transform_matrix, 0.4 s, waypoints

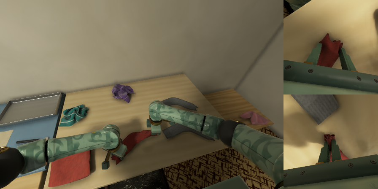R 436 -179 800, -1 1 -100, -97 24 1, 7. L 365 43 794, 0 0 -100, 63 78 0, 48. Base. Head -15 45. Camera 119 -21 1458, 68 -18 -71, -26 -97 0
right matrix: -0.241 -0.970 -0.007 0.436 -0.970 0.241 0.006 -0.179 -0.004 0.008 -1.000 0.800; gripper: 0.007
left matrix: -0.777 0.629 -0.004 0.365 0.629 0.777 0.000 0.043 0.003 -0.003 -1.000 0.794; gripper: 0.048
base: 0.000 0.000 0.000
head: -0.260 0.787

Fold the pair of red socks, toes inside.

right matrix: -0.241 -0.970 -0.007 0.435 -0.970 0.241 0.006 -0.179 -0.004 0.008 -1.000 0.794
left matrix: -0.777 0.630 -0.006 0.363 0.630 0.777 0.005 0.053 0.008 0.001 -1.000 0.792
